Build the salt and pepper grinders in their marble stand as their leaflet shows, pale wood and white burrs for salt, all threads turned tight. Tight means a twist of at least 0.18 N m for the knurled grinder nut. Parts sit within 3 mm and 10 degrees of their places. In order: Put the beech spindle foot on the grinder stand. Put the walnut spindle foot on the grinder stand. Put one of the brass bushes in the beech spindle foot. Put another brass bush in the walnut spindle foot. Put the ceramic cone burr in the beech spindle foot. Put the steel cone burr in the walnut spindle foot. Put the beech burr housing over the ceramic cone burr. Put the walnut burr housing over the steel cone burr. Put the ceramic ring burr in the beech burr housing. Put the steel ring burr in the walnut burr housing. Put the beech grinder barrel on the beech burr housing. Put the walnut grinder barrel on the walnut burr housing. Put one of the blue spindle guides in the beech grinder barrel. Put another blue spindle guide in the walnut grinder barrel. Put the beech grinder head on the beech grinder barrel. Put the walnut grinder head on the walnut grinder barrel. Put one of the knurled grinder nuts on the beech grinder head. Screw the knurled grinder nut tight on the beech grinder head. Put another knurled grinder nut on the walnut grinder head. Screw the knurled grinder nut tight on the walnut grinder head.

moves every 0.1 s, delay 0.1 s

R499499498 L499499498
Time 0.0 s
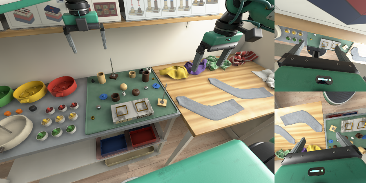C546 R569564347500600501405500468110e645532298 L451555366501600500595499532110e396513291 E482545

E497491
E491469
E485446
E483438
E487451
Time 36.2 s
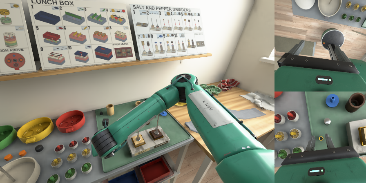C531 R463634337481587546592500538036e551556355 L387560256501600501592499539110e347548184 E478530

hold
R502505500501500500491
R502511500
R502513499
R501509499
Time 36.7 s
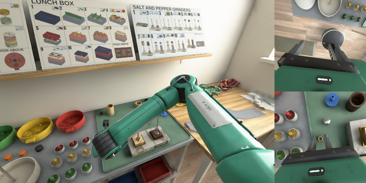C531 R463636337481586546592500538027e550558355 L387560256501600501592499539110e347548184 E478530

hold
R501501499
hold
hold
R501499500500499500473
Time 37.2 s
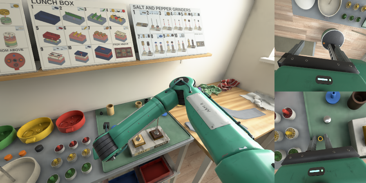C531 R463639337481586546592500538027e550560355 L387560256501600501592499539110e347548184 E478530

hold
R502499500500500500500
hold
hold
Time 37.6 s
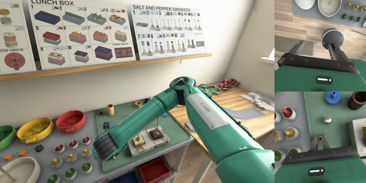C531 R463638337481587546592500539016e550560355 L387560256501600501592499539110e347548184 E478530

hold
R501490499
R501478500e504485500
R502462500e507474499
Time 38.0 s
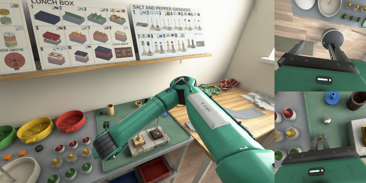C531 R463636337481587546592500539016e550559355 L387560256501600501592499539110e347548184 E478530

R504450501e510469497
R511444503e521466496
R519443505e532466495
R530447509e543471493
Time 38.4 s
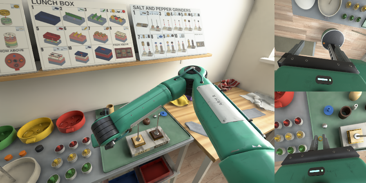C531 R467613338480586546592500539016e559544353 L387561256501600501592499539110e347548184 E478530

R539453512e551477490
R546459514e559483487
R548463515499500500500e562488483
R547468514
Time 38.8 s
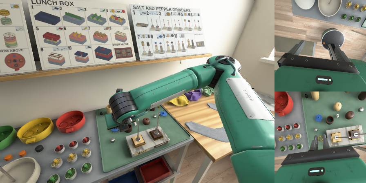C531 R482598343480586546592500539016e576537350 L387561256501600501592499539110e347548184 E478530

R543474513
R535483510
R526492508
R515500504
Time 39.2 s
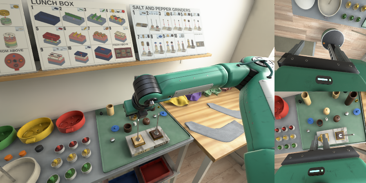C531 R498588348480587546592500539016e598536343 L386560256501600501592499539110e347548184 E478530

R506503502
hold
hold
R501500499
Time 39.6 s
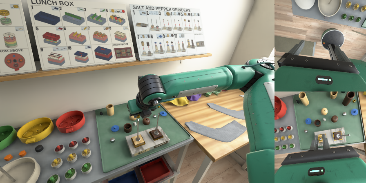C531 R500589350481587546592500539016e603538341 L386561256501600501592499539110e347548184 E478530

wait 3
R501501498
R502503498
R502506498
R501507499
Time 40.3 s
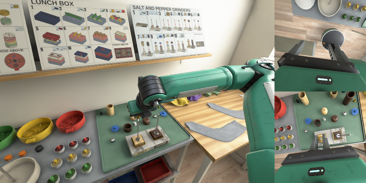C531 R500590349481587546592500539016e603538341 L386561256501600501592499539110e347548184 E478530

R501511499e499501501
R501517499e499504502
R501528499
R500537499
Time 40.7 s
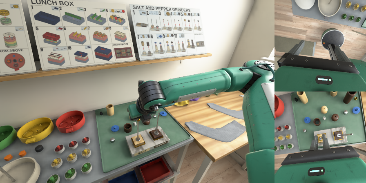C531 R500595349481587546592500539016e602539342 L386561256501600501592499539110e347548184 E478530

R501543499
R501541499e496521507
R501533499e496515505
R500524499
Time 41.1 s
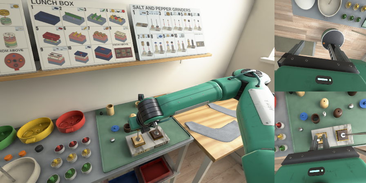C531 R500612349481587546592500539016e601548344 L386561256501600501592499539110e347548183 E478530

R501516499
R501512499
R501510500
R501510499
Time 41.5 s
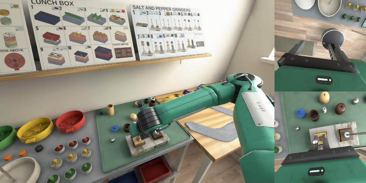C531 R500620349480587546592500539016e599552346 L386560256501600501592499539110e347548184 E478530

R501510499
R501510499
R501509500
R501508499
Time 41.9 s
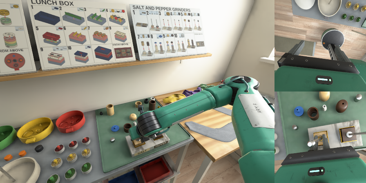C531 R500624349480587546592500539016e599555346 L386560256501600501592499539110e347548184 E478530

R500505499
hold
hold
hold
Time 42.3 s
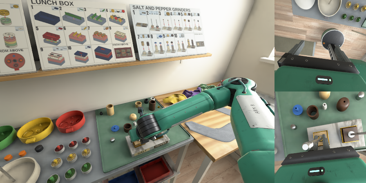C531 R500627349480587546592500539016e598556347 L386560256501600501592499539110e347548184 E478530

R501500500500500500520
hold
hold
R501499499
hold
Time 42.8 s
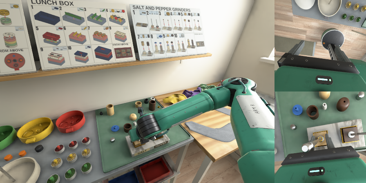C531 R500627349481587546592500539036e598556347 L386560256501600501592499539110e347548184 E478530

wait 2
R501488499e501491499
R501475499e502484497
R501458500e506477495
R500445500e507473493
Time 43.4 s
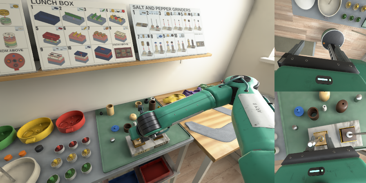C531 R500622349481587546592500539036e599553346 L386560256501600501592499539110e347548183 E478530

R500434500e507468491
R501435500e508470490
R505440507500497500500e513474486
R509453516500494500500
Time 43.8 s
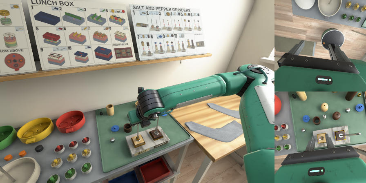C531 R500598349480587546592500539036e602541342 L386561256501600501592499539110e347548184 E478530

R516475529500490500500
R522497540500486500500
R527515549499480501500
R529525553500474501500
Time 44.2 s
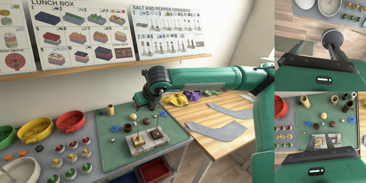C531 R505586360475587543586500552036e613541336 L386561256501600501592499539110e347548184 E478530

R529530554501471501500
R529530553501470500500e517520489
R528530553501471500500
R528529553501471500500
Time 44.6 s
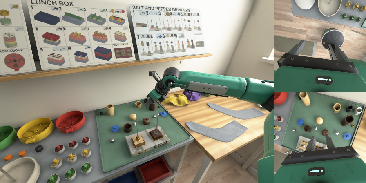C531 R516597383460587529559501580036e624552329 L386560256500600501592499539110e346548183 E478530

R528529552500471500500
R528529553500471501500
R528529552501473501500
R528530551501477500500
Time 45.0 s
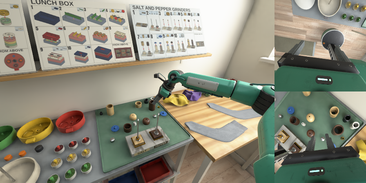C531 R528610406451587510522501598036e620559333 L386560256500600501592499539110e346548183 E478530

R526533546501483500500
R521537539501489500500
R514536526
R507530514501498499500
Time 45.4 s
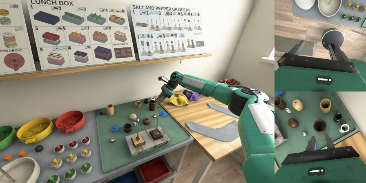C531 R538624425449586497497501600036e607567342 L386560256500600501592499539110e347548183 E478530

R504520505
R501511501
R501504499
hold
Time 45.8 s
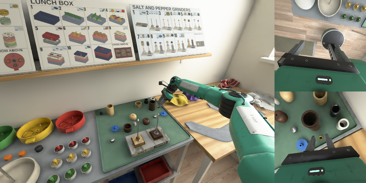C531 R540634429450586497495501600036e602571345 L387560256500600501592499539110e347548183 E478530

R500499499
Re497498501
hold
hold
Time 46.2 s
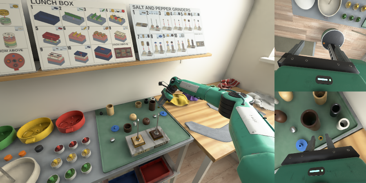C531 R540634429450586497495501600036e602571345 L386560256500600501592499539110e347548183 E478530

hold
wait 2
R500499498
R499499498
hold
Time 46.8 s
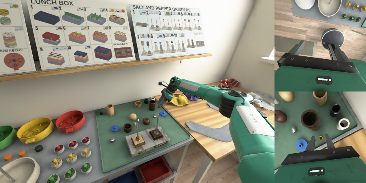C531 R540634429450586497495501600036e602571345 L387560256500600501592499539110e347548183 E478530

hold
hold
R499505499
R499511499501500500500
R499513499
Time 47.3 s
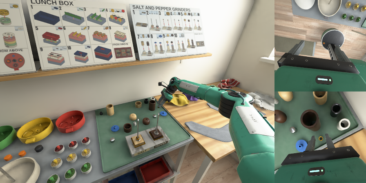C531 R539635429450586497495500600036e601571345 L387560256500600501592499539110e347548183 E478530

R500509499
R500504498
hold
hold
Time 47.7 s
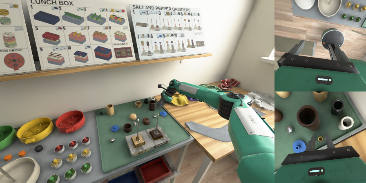C531 R539639429450586498495500600036e601573345 L387560256500600501592499539110e347548183 E478530

hold
R500499499500500500464
hold
hold
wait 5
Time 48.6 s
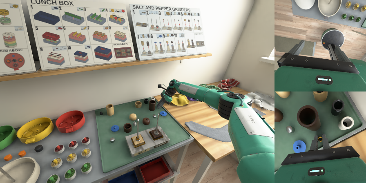C531 R539639429450587498495500600016e601573345 L386560256500600501592499539110e347548183 E478530

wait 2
R500487499
R500474498
R498463490500501500500
R496458479500504500500
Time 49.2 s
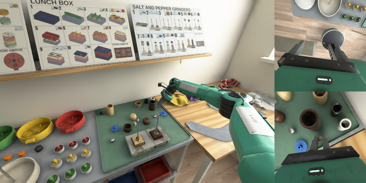C531 R539634429450587498495500600016e602571344 L387560256500600501592499539110e347548183 E478530

R493458464500512500500e537476478 Le500498501
R490461452500520500500
R489465446499528501500
R489467446499533501500
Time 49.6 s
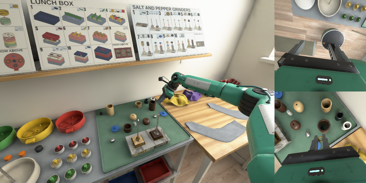C531 R536618416451587506511499599016e617562336 L387561256500600501592499539110e347548183 E478530

R488468446499536500500
R488468447500537500500
R488468447500538500500
R489467445500538500500
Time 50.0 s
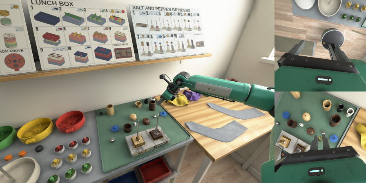C531 R532603391461587532563500578016e632556322 L386561256500600501592499539110e346548183 E478530

R489468445499534500500e495484503
R489469445499528500500e491481507
R490476452499518500500
R492487462499509499500
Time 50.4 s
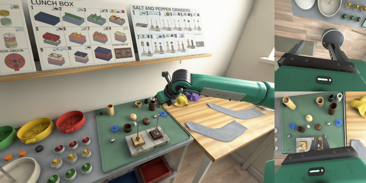C531 R528592372476586545589500546016e631551323 L386561256500600501592499539110e347548184 E478530

R496497476
R498503487
R500504496
R500502498500500500500
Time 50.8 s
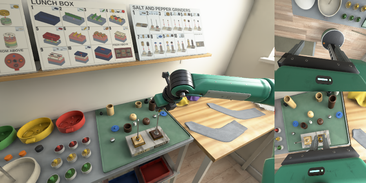C531 R526589360481587546592500539016e629549324 L386561256500600501592499539110e347548184 E478530

hold
hold
hold
R500502499
R500505499
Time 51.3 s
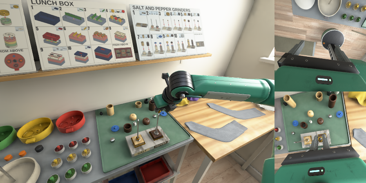C531 R525590360481587546592500539016e629549325 L386561256500600501592499539110e347548184 E478530

R500507499
R500509499
R500516499
R500526499
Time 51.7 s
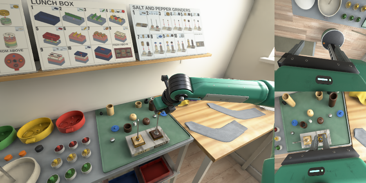C531 R525593360481587546592500539016e629550325 L386561256500600501592499539110e347548184 E478530

R501538500e500510502
R501546500e499512503
R501544499e497514504
R501537499e497512504
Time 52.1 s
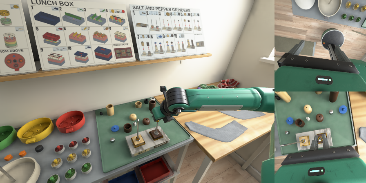C531 R525610360481587546592500539016e628556326 L386561256500600501592499539110e347548184 E478530

R501526499
R501518499
R501512499
R500511499
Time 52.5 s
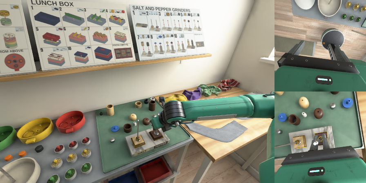C531 R525620360481587546592500539016e628558327 L386561256500600501592499539110e347548183 E478530

R500511499
R501512499
R501510500
R501509499
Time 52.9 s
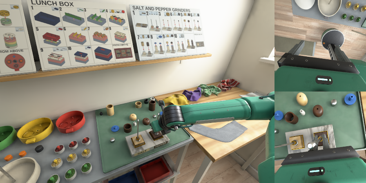C531 R525625360481587546592500539016e627560328 L386561256500600501592499539110e347548183 E478530

R500505499
hold
hold
hold
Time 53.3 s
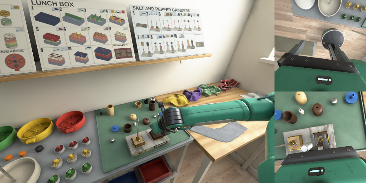C531 R525627361480587546592500539016e627561328 L386561256500600501592499539110e347548184 E478530

R501502499500500500521
hold
hold
hold
R500499499
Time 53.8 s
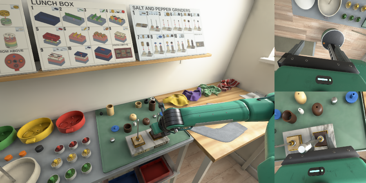C531 R525628360480587546592500539037e627561328 L386561256500600501592499539110e347548183 E478530

hold
hold
hold
R500488500
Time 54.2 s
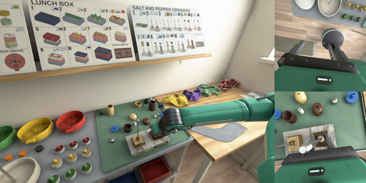C531 R525628360480587546592500539037e627561328 L386561256500600501592499539110e347548183 E478530

R500475500
R500457499e503483496
R500444499
R499435500
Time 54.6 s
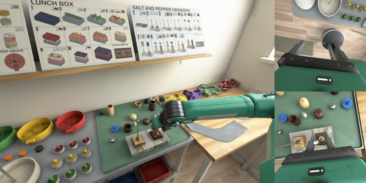C531 R525613360480586546592500539037e628556326 L386561256500600501592499539110e347548183 E478530

R499434500500499500500
R496444503500496500500e497480499
R490460507500492500500
R481485515500486500500
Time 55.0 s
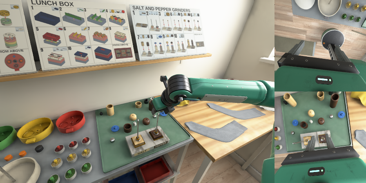C531 R523589362478586545590500544037e627548326 L386561256500600501592499539110e347548184 E478530

R474508521500480500500
R468530526500473500500
R465543528500467500500
R463550529500464501500
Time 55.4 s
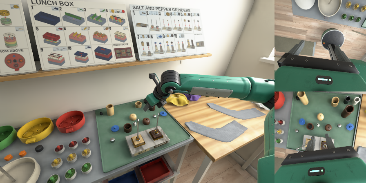C531 R512596370466587536572500569037e623549330 L386561256500600501592499539110e347548184 E478530

R465550528500465501500e473516523
R468553525501471501500e470516523
R474552520501479501500
R483546513501488500500
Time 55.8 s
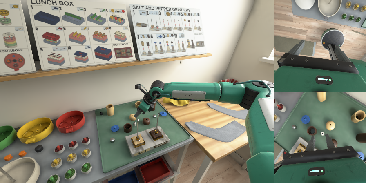C531 R497617381453587517535500594037e612556339 L386560256500600501592499539110e347548183 E478530

R492536507
R498523502
R500513499
R501505499
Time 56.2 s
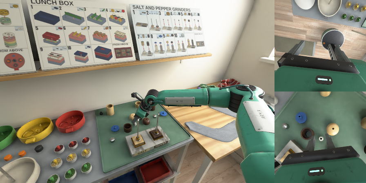C531 R493631384452587514528500596037e605563343 L387560256500600501592499539110e347548183 E478530

hold
hold
hold
hold
R501507500500501501493
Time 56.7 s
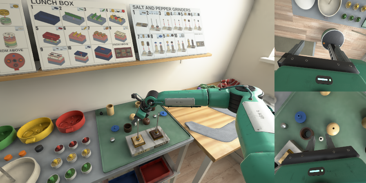C531 R494631384452587515528499596037e605563344 L386560256501600501592499539110e347548183 E478530

R501515500
R501518500
R500513499500500500500
hold
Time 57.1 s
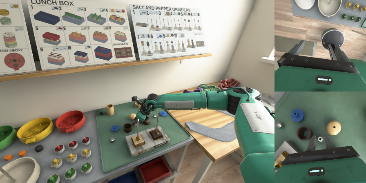C531 R494637384452586515529500596030e605565344 L386560256500600501592499539110e347548183 E478530

R501501499
hold
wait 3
R500499499500500500470
hold
